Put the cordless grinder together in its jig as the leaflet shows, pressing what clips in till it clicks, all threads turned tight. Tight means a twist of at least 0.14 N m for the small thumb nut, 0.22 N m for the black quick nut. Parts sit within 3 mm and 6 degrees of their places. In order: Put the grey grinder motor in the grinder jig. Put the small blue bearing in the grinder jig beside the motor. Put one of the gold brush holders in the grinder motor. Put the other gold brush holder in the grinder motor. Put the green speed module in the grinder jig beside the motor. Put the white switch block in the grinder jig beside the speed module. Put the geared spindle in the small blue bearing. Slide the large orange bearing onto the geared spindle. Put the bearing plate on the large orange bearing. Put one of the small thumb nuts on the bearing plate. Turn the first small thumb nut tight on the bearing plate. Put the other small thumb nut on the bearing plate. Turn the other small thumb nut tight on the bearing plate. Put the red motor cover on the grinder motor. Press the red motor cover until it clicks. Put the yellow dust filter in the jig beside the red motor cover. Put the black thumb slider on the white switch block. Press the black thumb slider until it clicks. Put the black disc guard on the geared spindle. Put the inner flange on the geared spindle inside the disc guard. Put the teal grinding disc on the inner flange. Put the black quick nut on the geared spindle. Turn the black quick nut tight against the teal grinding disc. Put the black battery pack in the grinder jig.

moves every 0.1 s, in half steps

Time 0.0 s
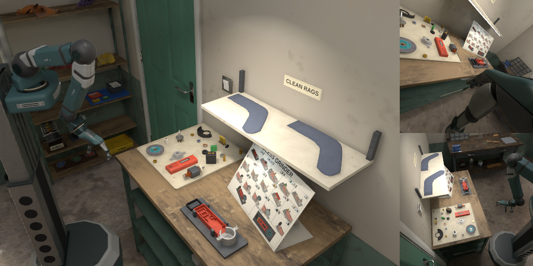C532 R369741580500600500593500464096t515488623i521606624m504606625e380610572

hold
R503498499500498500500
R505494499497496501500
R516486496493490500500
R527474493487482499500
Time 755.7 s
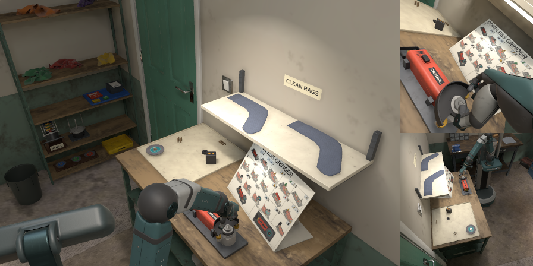C532 R519758483493600500562504578022t517521607i517573608m506543574e468650401

R483488525509570547500
R479498527507578551500
R476500528505582550500
R476500528503582549500
R475498529501584545500
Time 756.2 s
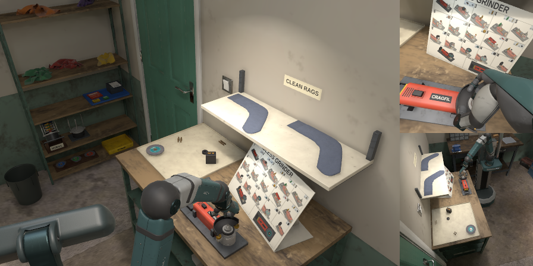C532 R512755490460589523590533528022t517521607i517573608m506543574e469651405

R472498530497586543500
R471498529495588539500
R468498530493588535500
R466498529490588532500
R464496532486590527500
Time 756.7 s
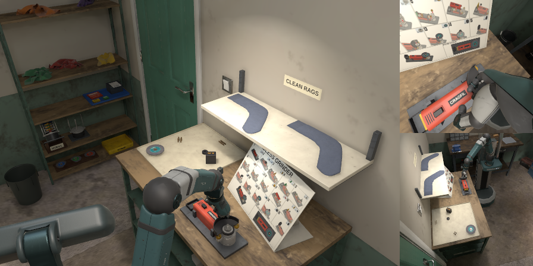C532 R504754500463575555564564457022t517521607i517573608m506543574e469654412

R463496534484590523500
R466496533482586517500
R471496529483576513500
R479496520489552507500
R488498512493528503500
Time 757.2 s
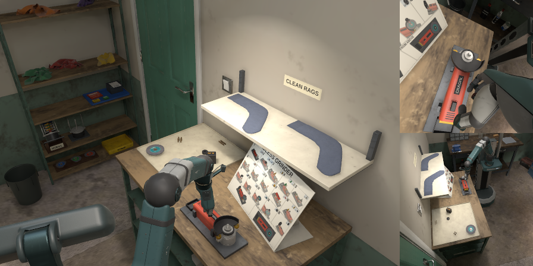C532 R498753507492579561511561422022t517521607i517573608m506543574e468658421

hold
R499500502
R500500500500500500500
hold
R500500500
Rt500498503i499503505m500500504
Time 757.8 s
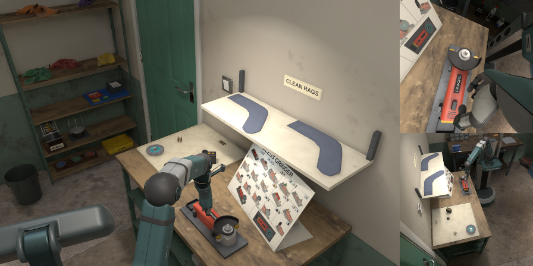C532 R497753508495580560507560420022t517521607i517573608m506543574e468658422

Rt501490513i500513514m499502521
Rt501478517i502525516m498522542
Rt501471512i503528509m498555545
Rt500476504i505518502m499554529
Rt498488499i503508499m500541509
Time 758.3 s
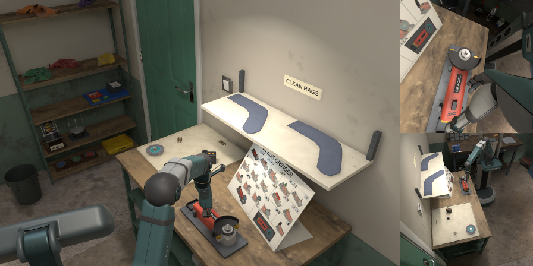C532 R497753508495580560507560420094t518490624i520605624m504594626e468658422

Rt497495499i502502500m500519500
hold
Rt499499500
Rt500503501i500498501m500499500
Rt500512501i500484501m500488500
R500498500i500485501
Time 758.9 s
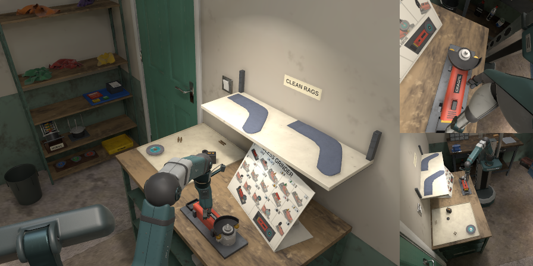C532 R497753508495580560507560420096t515491624i521601625m504603625e468658422

Rt500513500i500488500m500488500
R500496500t500512500i500490500m500488500
Rt500513500i500488500m500488500
Rt500513500i500489500m500488500
Rt500511500i500489500m500488500
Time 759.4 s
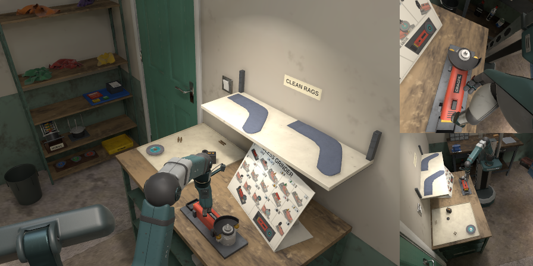C532 R497753508495580560507560420055t515512624i521580625m504583625e468658422

Rt500510500i500488500m500488500
Rt500509500i500488500m500488500
Rt500509500i500494500m500490500
Rt500508500i500495500m500495500 B501500500
Rt500503500m500497500 B506500500
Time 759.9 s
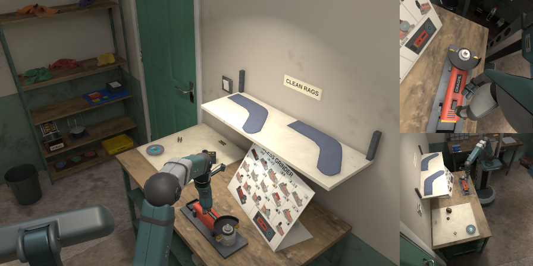C532 R497753508495580560507560420026t515525624i521567626m504566625e468658422

Rt500503500 B515500500
Rt500505499i500495499m500497499 B526500500
Rt500502500i500500499m500499500 B536500500
Ri500501500 B544500500
B551500499
